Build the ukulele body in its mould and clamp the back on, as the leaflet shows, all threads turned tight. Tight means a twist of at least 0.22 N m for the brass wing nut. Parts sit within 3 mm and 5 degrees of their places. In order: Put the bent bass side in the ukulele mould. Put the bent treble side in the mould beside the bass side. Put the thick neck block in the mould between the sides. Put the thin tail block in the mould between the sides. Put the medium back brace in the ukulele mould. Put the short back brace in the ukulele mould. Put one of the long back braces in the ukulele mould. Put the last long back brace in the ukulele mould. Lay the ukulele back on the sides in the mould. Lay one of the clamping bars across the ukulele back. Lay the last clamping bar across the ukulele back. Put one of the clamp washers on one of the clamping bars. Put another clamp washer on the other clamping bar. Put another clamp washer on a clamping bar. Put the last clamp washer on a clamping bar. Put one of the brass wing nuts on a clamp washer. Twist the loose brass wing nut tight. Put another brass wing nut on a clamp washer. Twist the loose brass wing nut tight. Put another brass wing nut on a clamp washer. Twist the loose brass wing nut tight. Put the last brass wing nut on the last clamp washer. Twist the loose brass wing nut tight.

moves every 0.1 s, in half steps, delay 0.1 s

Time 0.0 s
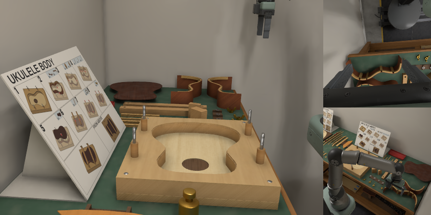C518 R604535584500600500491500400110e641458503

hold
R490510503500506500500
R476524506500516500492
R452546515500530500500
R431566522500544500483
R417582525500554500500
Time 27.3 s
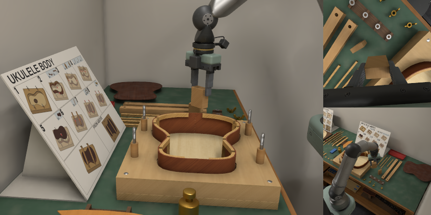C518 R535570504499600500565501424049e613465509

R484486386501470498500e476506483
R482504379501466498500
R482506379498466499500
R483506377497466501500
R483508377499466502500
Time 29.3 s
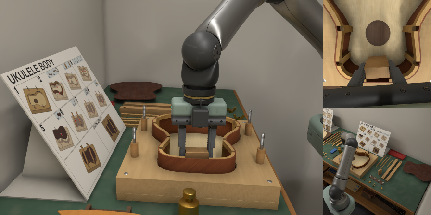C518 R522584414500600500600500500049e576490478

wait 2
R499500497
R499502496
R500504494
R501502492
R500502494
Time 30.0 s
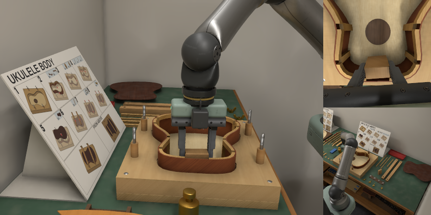C518 R522585413500600500600500500049e575491477

R497502497
R496502499499502502500
R499502497499504502500
R502502494500508500500
R503502492500514500500
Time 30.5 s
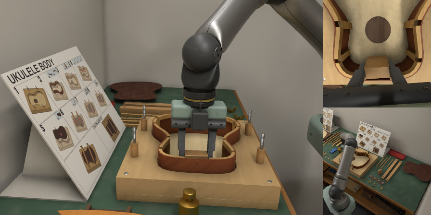C518 R522585412499600500600501497049e575491476

R503504492500512500500
R501506496
hold
hold
hold
R500502500500500500510
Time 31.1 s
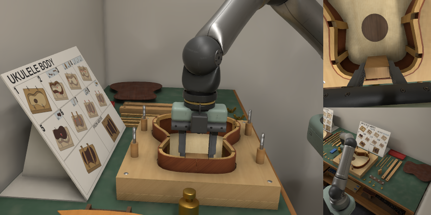C518 R522586411500600500600500491049e575492475

R500502500500500500504
hold
hold
hold
hold
R500478500
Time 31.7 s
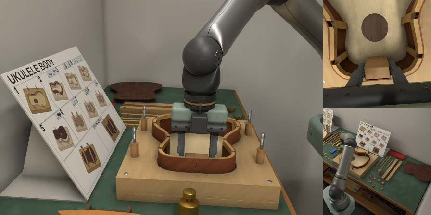C518 R522587411500600500600500491053e575492475

R501456503
R502430518500502500500
R503418539500504500500
R505438574500508500500
R509472605500510500500e537460569
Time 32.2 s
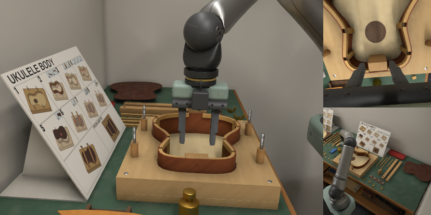C518 R523573415499600500599501489053e581485479

R510494620501510498500
R511500623501510498500
R509502622500512500500
R508502624500512500500
R511502623501512498500
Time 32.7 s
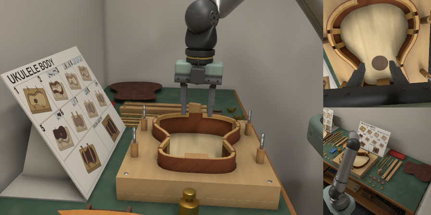C518 R525570447499600500598501479053e592475496

R511500623501512498500
R510500625500510500500
R508502624500510500500
R509502622501512498500e531494543
R509502622501512498500
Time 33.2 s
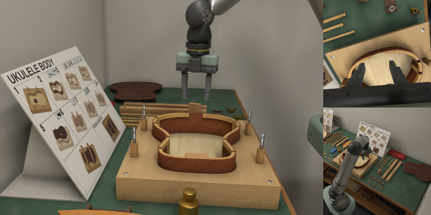C518 R528570481500600500595500469053e604469508

R511502623500510500500
R510504619502510501500
R510524603502510501500
R507546581500508500500
R503552546
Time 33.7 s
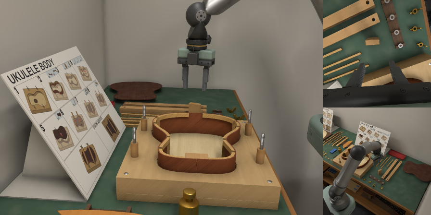C518 R531572513500600500591500460053e610470518

R501546515
R500526500
hold
hold
R498500499
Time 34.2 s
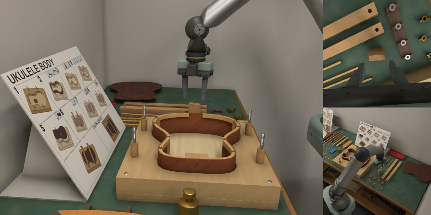C518 R532582519500600500591500458053e607473522

hold
R500500500
hold
hold
R500520500
R500538500500502500500
